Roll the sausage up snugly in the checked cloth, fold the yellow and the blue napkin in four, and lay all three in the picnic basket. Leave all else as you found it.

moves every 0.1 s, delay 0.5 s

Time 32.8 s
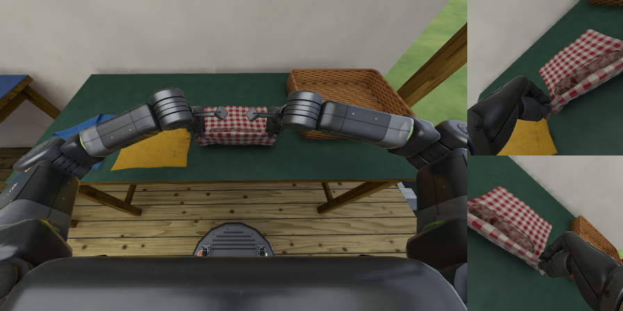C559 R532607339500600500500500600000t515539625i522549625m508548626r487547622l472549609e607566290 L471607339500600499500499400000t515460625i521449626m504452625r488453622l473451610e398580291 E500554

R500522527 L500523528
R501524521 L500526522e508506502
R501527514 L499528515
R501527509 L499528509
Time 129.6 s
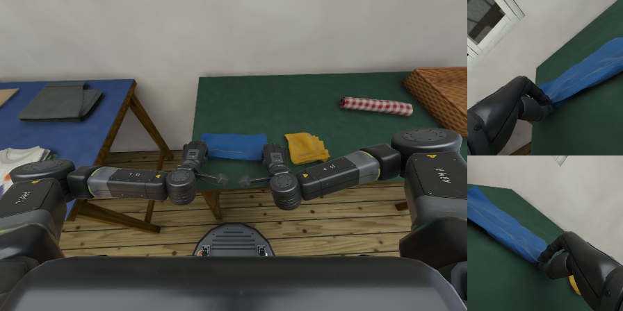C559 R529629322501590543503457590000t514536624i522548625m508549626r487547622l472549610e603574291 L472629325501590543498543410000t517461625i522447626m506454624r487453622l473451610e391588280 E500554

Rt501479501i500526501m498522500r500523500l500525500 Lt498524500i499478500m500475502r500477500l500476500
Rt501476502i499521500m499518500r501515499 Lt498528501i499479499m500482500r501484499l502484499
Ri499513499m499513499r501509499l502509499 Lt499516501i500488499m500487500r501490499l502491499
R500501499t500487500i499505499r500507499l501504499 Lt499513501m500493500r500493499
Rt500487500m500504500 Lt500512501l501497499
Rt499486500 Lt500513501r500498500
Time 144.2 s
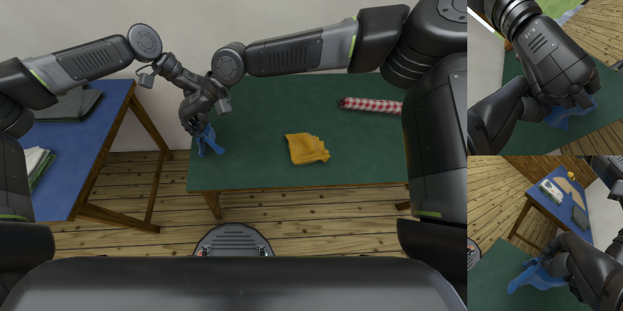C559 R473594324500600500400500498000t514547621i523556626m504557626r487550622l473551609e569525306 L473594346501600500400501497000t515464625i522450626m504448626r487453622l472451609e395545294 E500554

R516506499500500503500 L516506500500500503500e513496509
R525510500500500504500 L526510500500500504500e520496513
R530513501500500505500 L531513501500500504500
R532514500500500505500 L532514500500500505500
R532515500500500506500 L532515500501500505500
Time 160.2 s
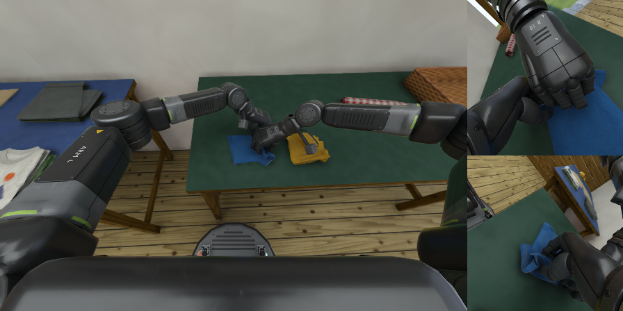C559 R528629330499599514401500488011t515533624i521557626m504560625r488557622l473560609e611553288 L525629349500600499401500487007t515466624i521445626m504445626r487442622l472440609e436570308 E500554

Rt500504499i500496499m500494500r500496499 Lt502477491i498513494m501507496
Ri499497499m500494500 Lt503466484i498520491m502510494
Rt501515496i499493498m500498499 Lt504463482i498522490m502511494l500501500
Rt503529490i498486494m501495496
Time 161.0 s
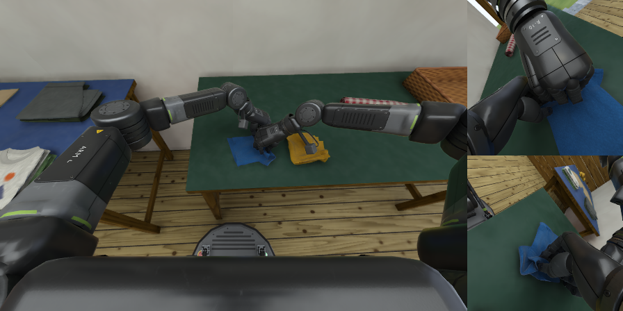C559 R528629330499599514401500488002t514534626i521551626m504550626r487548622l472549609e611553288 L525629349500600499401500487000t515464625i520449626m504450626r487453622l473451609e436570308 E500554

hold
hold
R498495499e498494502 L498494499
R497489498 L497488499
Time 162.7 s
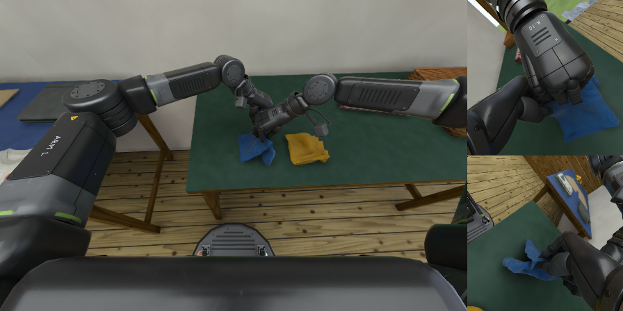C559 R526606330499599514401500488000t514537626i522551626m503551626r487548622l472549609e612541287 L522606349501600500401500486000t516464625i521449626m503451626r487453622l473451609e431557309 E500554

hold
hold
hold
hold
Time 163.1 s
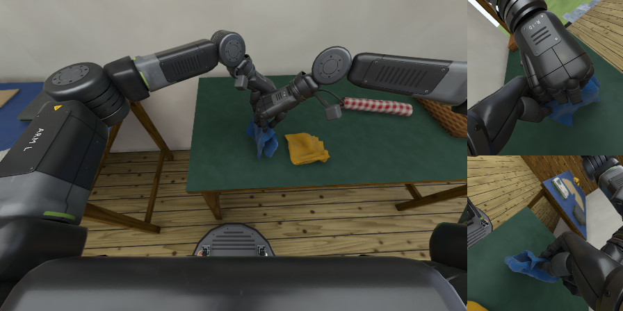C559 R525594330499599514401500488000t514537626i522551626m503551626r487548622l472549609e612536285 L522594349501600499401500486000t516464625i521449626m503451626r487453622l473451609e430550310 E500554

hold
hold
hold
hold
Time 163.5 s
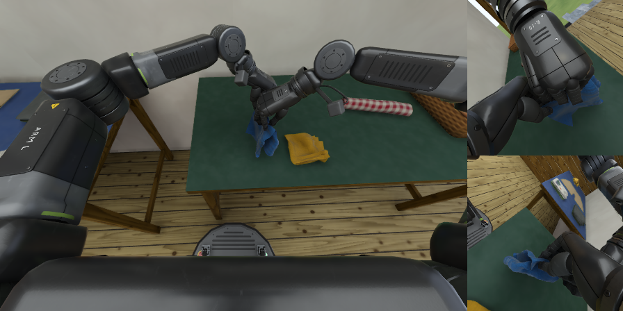C559 R525593330499599514401500488000t514537626i522551626m503551626r487548622l472549609e612536285 L522593349500600499401500486000t516464625i521449626m503451626r487453622l473451609e431550310 E500554

hold
hold
hold
hold
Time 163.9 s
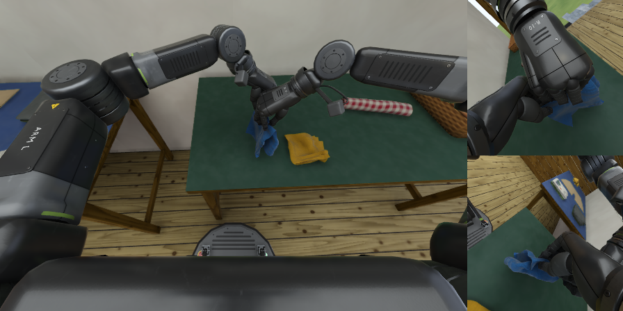C559 R525593330499599514401500488000t514537626i522551626m503551626r487548622l472549609e612536285 L522593349500600499401500486000t516464625i521449626m503451626r487453622l473451609e431550310 E500554

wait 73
R488499497 L488499497500500501500
R476500495e487495512 L475499496
R462500494500500501500e479493518 L462499495500500501500
R455500493e473492521 L454500494500500501500
R451500493500500502500e469493521 L451501493500500502500
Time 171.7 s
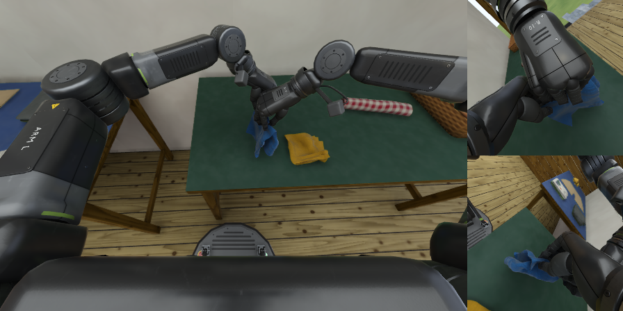C559 R525593330499599514401500488000t514537626i522551626m503551626r487548622l472549609e612536285 L522593349500600499401500486000t516464625i521449626m503451626r487453622l473451609e431550310 E500554

R451500493500500502500e468494521 L451501492
R452501492500500502500e465493520 L452501492499500502500
R452500492500500502500e463494519 L453500493499500502500
R452500493500500502500e461494517 L452500493499500502500
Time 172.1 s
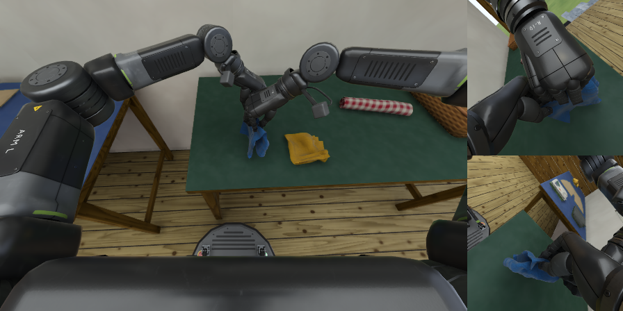C559 R513593328498599514401500488000t514537626i522551626m503551626r487548622l472549609e605533292 L509593347499600500401499486000t516464625i521449626m503451626r487453622l473451609e419550307 E500554

R454502493500500503500e463497515 L454502493500500502500
R463509494500500503500e470501512 L462508494500501504500
R475515495500500505500 L475515496499501505500
R493523498500500506500 L493523498499500506500
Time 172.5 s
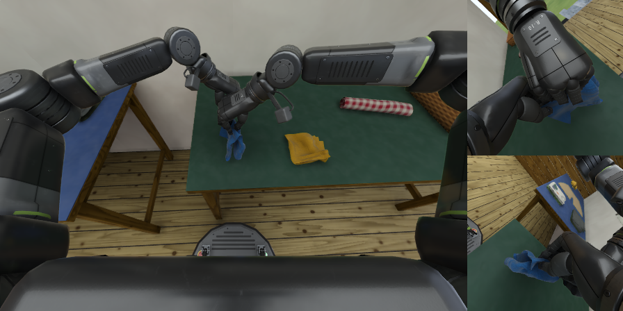C559 R493594326496599513401497488000t514537626i522551626m503551626r487548622l472549609e591531300 L490594345497600499401496486000t516464625i521449626m503451626r487453622l473451609e404550301 E500554

R509525500500500506500 L508525500499500506500
R520523501500500505500 L520523501499500505500
R525520502499500505500 L525520502499500505500e522502514
R527514503499500504500 L527514503500500504500
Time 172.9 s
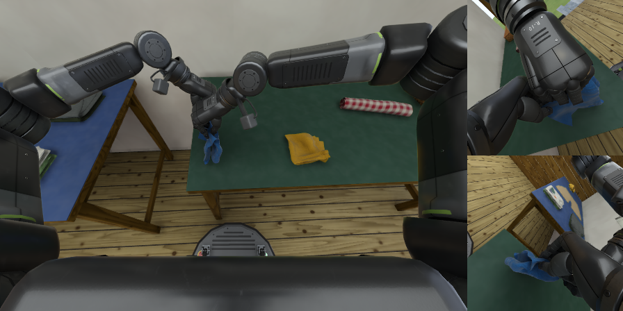C559 R478597323492599513401493487000t514537626i522551626m503551626r487548622l472549609e579531305 L475597343493600499401492487000t516464625i521449626m503451626r487453622l473451609e395552295 E500554

R529510503500500504500 L529510503500500503500
R531508503500500503500e530517486 L531508503500500503500
R531509503500500503500e528517485 L531508503500500504500
R530511503499500504500e527520484 L530511503500500504500
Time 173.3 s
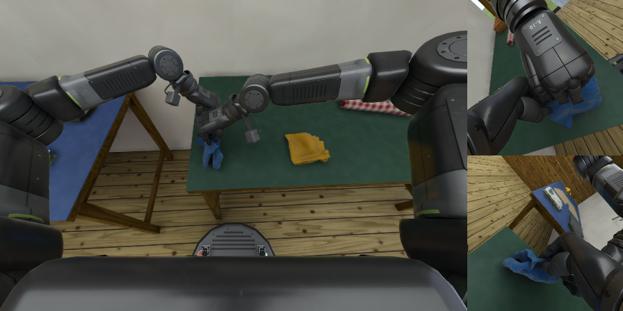C559 R483607324484598512402486487000t514537626i522551626m503551626r487548622l472549609e586540304 L480607343485599497402485487000t516464625i521449626m503451626r487453622l473451609e401554298 E500554

R528515502499500505500 L528514503500500505500
R527517503499500506500 L526517502500500506500
R526518503499500506500 L526517502500500507500
R526519503499501507500 L525518502499500507500
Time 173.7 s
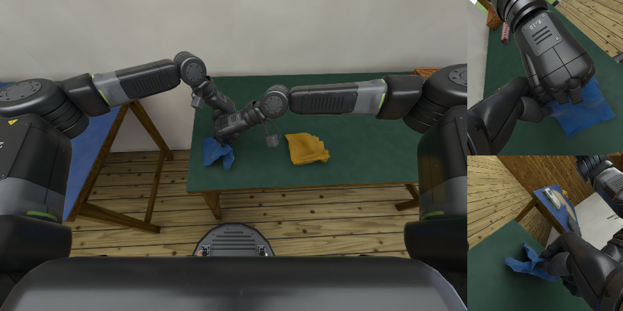C559 R494611326480597512403481487000t514537626i522551626m503552626r487548622l472549609e597548299 L491611345480598496403480487000t516464625i521449626m503451626r487453622l473451609e412554304 E500554

R525518502499501507500 L525518502499500506500
R524517502499500506500 L523517502500500506500
R522516502500500506500 L522515502500500506500e536503502
R518513502500500505500 L519512502500500505500
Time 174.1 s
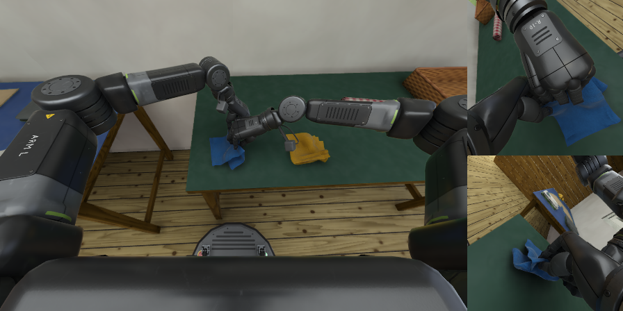C559 R505618327472595510404473488000t514537626i522551626m503552626r487548622l472549609e607559292 L502618346472596496405472487000t516464625i521449626m503451626r487453622l473451609e426556308 E500554

R515510501500500504500 L516509502500500504500
R512506501 L511507501
R508504500499500501500 L507504500500500501500
R504502500499500501500e501500499 L503501500
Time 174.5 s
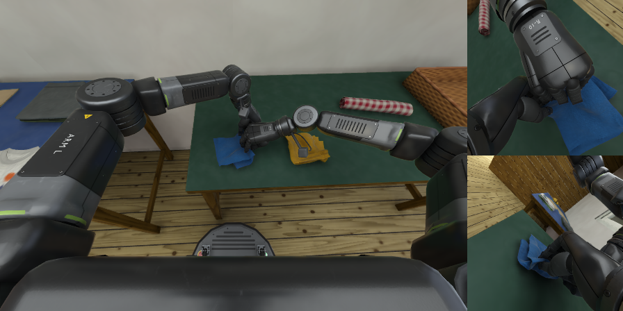C559 R514625328463593510407464488000t514537626i522551626m503552626r487548622l472549609e613569283 L511625347464593494408463488000t516464625i521449626m503451626r487453622l473451609e440558310 E500554

L501500499
L499499499
hold
hold
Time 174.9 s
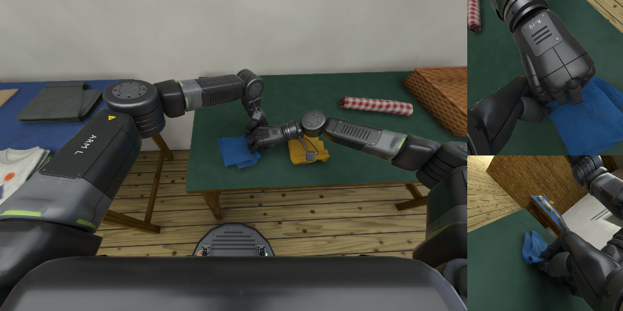C559 R520628329459591509409460489000t514537626i522551626m503552626r487548622l472549609e615573280 L517628348460591494409460488000t516464625i521449626m503451626r487453622l473451609e449560310 E500554

hold
Rt505538481i497479490 Lt504464482i497521490
Rt504525489i498491496m501500498r499507501l498507502 Lt502476490i499509496m501500498r499491501l498492501
Rt502497498i499512501m501516501r499518502l497519502 Lt500503498i500487501m500482500r499479502l497479502
Rt501476499i500524500m501528500r500527500l500531500 Lt499522499i500472500m500471500r500472501l500470500
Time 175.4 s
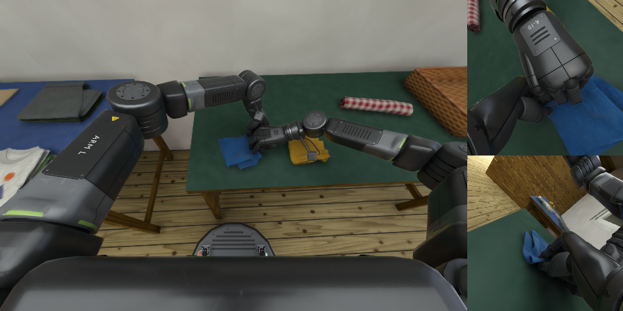C559 R520628329459591509409460489000t514537626i522551626m503552626r487548622l472549609e615573280 L517628348460592494409460488000t516464625i521449626m503451626r487453622l473451609e449560310 E500554

R499498499t501471500i500528499m500525500r500526499 Lt499528500i499471499m500474500r500475499l501476499
Ri500521498m500516499r501516498l502513499 Lm501484499r501486498
Rt500484500i500509499r501508499l502506499 Lt500509500i499487499m501490499r501492499l501493499
Rt501487500m500501500 Li500490499m500493499
Rt501487500 Li500490500m500494500
Rt501486500 L500501499500500501500t500499500i500490500
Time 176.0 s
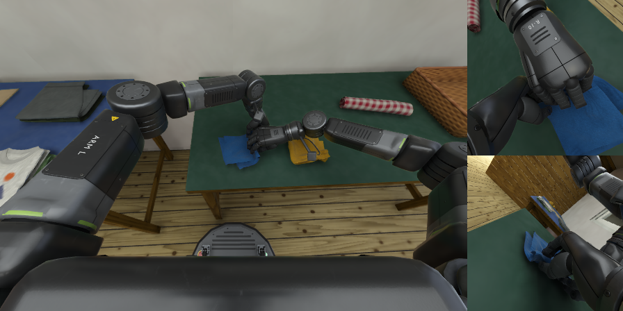C559 R520628329459591509409460489026t515529624i521567627m504572626r487570623l470573611e615572280 L517628348460592494409460488027t515473624i522433626m503430626r486430623l471427611e449560310 E500554

Rt501486500 Lm500496501
R500503499t501486500 L500502499i500491501m500497502
R500503499t501486500
Li500491501
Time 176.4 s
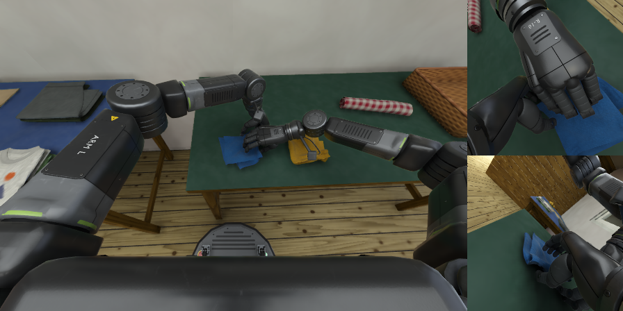C559 R520628329459591509409460489049t515518624i521582625m504582625r488581622l473583610e615572280 L517628348460592494409460488053t515488624i521421624m504419624r488419622l472416610e450560310 E500554

R500503499500500500500t501486501
L499502499m499498501
R501501500 L499500499
R502491500 L500490499
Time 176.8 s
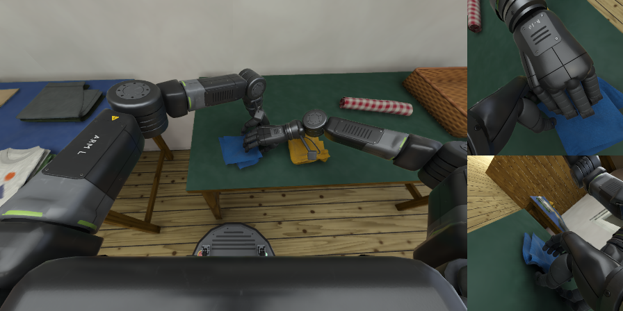C559 R520627329459591509409460489053t515514623i521582625m504581625r488582622l473583610e615572281 L517627349460592494409460487054t515488624i521419625m504418625r488418622l472416609e450560311 E500554

R502480500 L500478499m500499500
R506470500499503499500t501495500 L497469497501497498500i500501500m500502499
R512469499498506496500t500507500 L493469494502494496500i500506500e478481501
R517477500496510492500t499510500 L490478493504489493500i500507500
R520488502495513490500t499509500 L490489493504486491500
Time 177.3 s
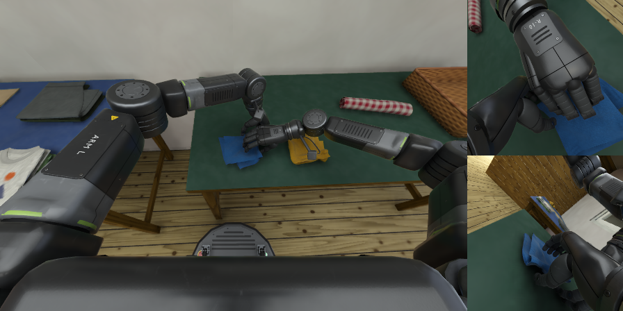C559 R520627329459591509409460489056t515511625i521582625m504581625r488582622l473583610e616571280 L517627349460591494409460488056t515488624i521416625m504417626r488418622l472416609e450559311 E500554

R523496503495515490500t499505500e510476491 L489497493504484489500
R525498503495516490500 L489498493505484489500
R526497503495516489500 L489498492505484490500
R526497503494515489500t500501500 L489498491505484490500
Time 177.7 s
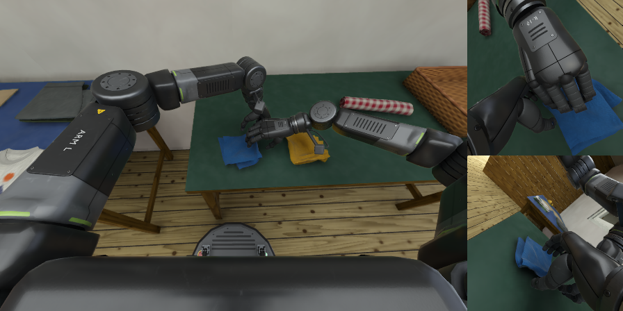C559 R524617329463592509407463495062t516505625i521582625m504581625r488582622l473583610e619563277 L515616347464593494409463482056t515488624i521415625m504418625r488418622l472416609e441552311 E500554

R525497503494515489500 L489498492505484489500
R524498503494515489500 L489499492505485489500
R523498503495516490500 L490499491504484491500
R522498502496517492500e503487494 L492499491503483492500e483502494
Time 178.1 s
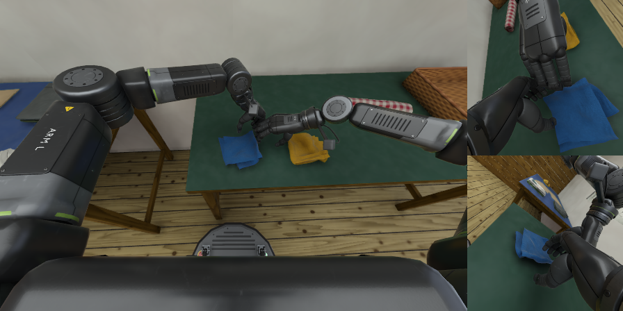C559 R534616331478597508404477517055t515512625i521582625m504581625r488582622l473583610e623555274 L512615345479597494411478460055t515488624i521418625m504418625r488418622l472416609e427552309 E500554

R520499502497518495500 L494499492502482495500
R517499501499518498500 L496499494501482498500
R515500501500519500500 L496499495500481500500
R514499501500519500500 L497499495500480500500
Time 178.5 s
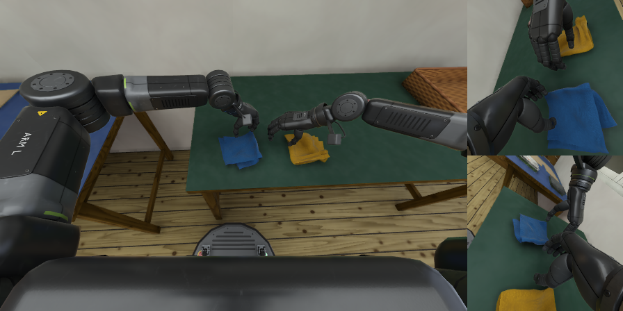C559 R545615332494600503408494538054t515512625i521582625m504581625r488582622l473583610e625549271 L509615342494600498420494441055t515488624i521418625m504418625r488418622l472416609e416554306 E500554

R514499502500520500500 L497499495500480500500
R514499502500520500500 L498500494500481500500
R514500501500520500500 L497500494500481500500
R514500501500519500500 L497500494500481500500e513500504
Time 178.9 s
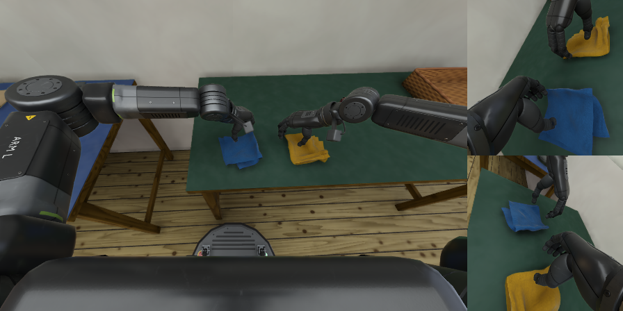C559 R554615333500600501420500560054t515512625i521582625m504581625r488582622l473583610e628547267 L507615340500600500437500423055t515488624i521418625m504418625r488418622l472416609e414555306 E500554

R513499501500519500500 L498499494500481500500
R514499501500520500500 L498499494500481501500
R514499501500520500500 L498500494500481501500
R514499502500519500500e501500497 L497500495500481500500
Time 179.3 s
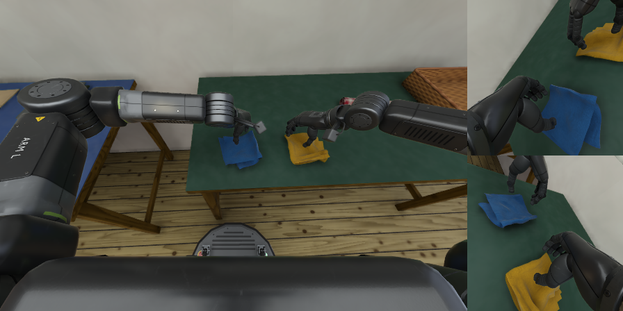C559 R560615334500600500439500579054t515512625i521582625m504581625r488582622l473583610e630547262 L506615338500600500460500408055t515488624i521418625m504418625r488418622l472416609e418557307 E500554

R513499502500519499500e501498499 L497500495500481500500
R513500501500519499500e500500500 L497500494500482500500
R510500500500515500500e499501501 L498500495500485500500
R507499500500511500500 L498498496500489500500
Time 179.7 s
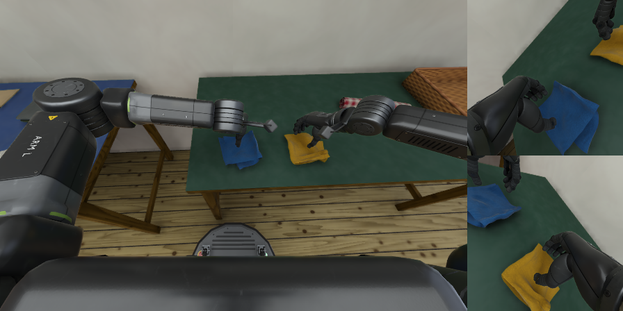C559 R565615335500600500462500593054t515512625i521582625m504581625r488582622l473583610e631548260 L505615336500600500486500401055t515488624i521418625m504418625r488418622l472416609e423557308 E500554

R503499500
L499499499500498500500
hold
R499499499500500500500
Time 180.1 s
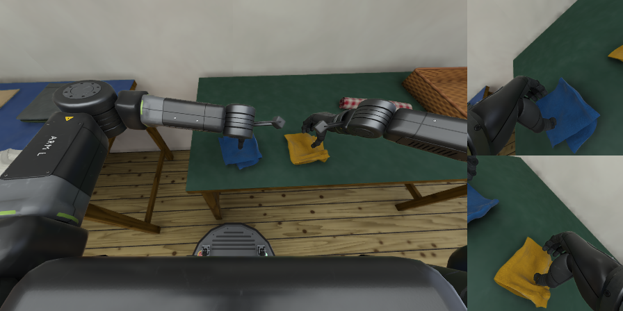C559 R571616336501600500488500599054t515512625i521582625m504581625r488582622l473583610e631548259 L504616334500600500511500401055t515488624i521418625m504418625r488418622l472416609e429559309 E500554

hold
R500504499 L500505499
R502514499 L501515501500499500500
R503523499 L502524502500497500500e508511500
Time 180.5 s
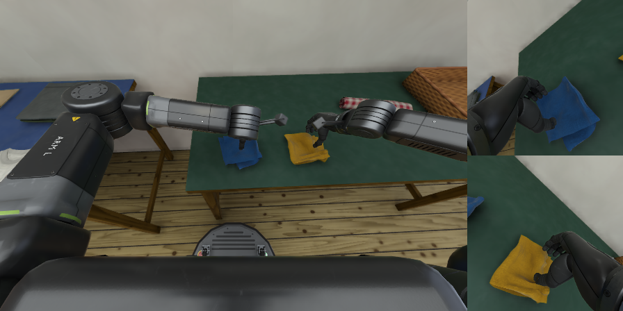C559 R573616336501600500495500600054t515512625i521582625m504581625r488582622l473583610e631548260 L504615333500600500519500402055t515488624i521418625m504418625r488418622l472416609e430559309 E500554

R503528499500499500500 L503528502501497500500
R502526500 L502526501501498500500
R500520500 L501520500
R499514499 L499514500
R499509499 L499509499
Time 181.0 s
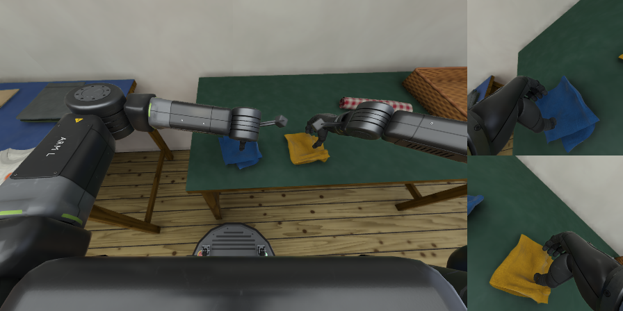C559 R573619336500600500495500600054t515512625i521582625m504581625r488582622l473583610e631549260 L505619334500600499520499402055t515488624i521418625m504418625r488418622l472416609e431562309 E500554

R499505499 L499506499
R499504498m500501500 Lm501500500
hold
R500504499t501500500 Li500501500
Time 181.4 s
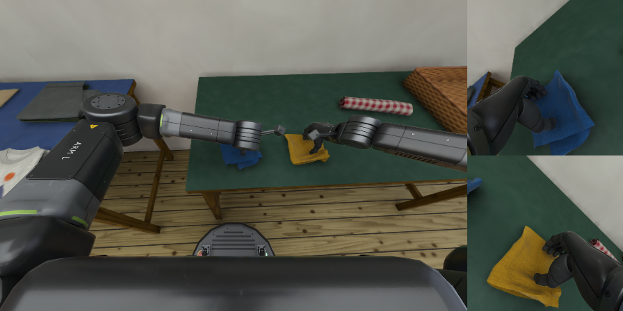C559 R574629336500600500494500600054t515512625i521582625m504581625r488582622l473583610e630552262 L506629334500600500522500402055t515488624i521418625m504418625r488418622l472416609e433567308 E500554

Lm500501501
Rt501503500i500497500m500498500r500497500l500499500 Lt500497500i500503500m500502501r500503500l500502500
Rt501505500i500495500m500495500r500495500l500497500 Lt500495500i500505500m500504500r500505500l500504500
Lm500505500r500505500
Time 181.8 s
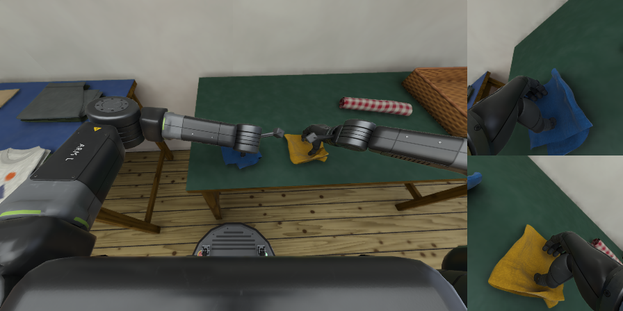C559 R574630337500600501494499600054t514512624i521581625m504581625r488582622l473583610e630553263 L506630335500600501522501403055t515488624i521418625m504418625r488418622l472416609e433568309 E500554

Ri500495500m500496500r500495500l500497500 Lt500495500i500505500m500505500r500505500l500504500
Rt500505500i500495500m500496500r500495500l500497500 Li500505500m500504500r500505500l500504500
Ri500495500m500496500r500495500l500497500 Lt500496500i500505500m500504500r500505500l500504500
Rt500505500i500495500m500496500r500495500l500497500 L498503500t500495500i500505500m500504500r500506500l500504500
Rt500505500i500495500m500496500r500495500l500497500 Li500505500m500504500r500506500l500504500
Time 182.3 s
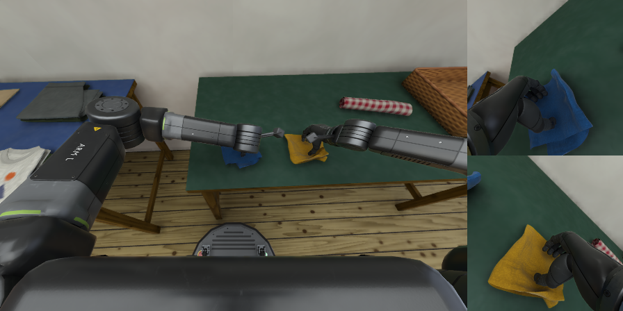C559 R574630337500600501494499600050t515513624i521579625m504578625r488577622l473581610e630553262 L506630335500600501522501403050t515486624i521421625m504421625r488422622l472420609e434568309 E500554

R500503498t501505500i500495500m500496500r500495500l500497500 L498504499t501495500i500505500m500504500r500506500l500505500
Rt501506500i500495500m500496500r500495500l500497500 Lt501495500i500505500m500504500r500506500l500505500
Rt501506500i500495500m500496500r500495500l500496500 Li500505500m500504501r500506500l501505500
R500504499t500506500i500495500m500496501r500495500l500496500 Lt500495500i500505500m500504501r500506500l501506500
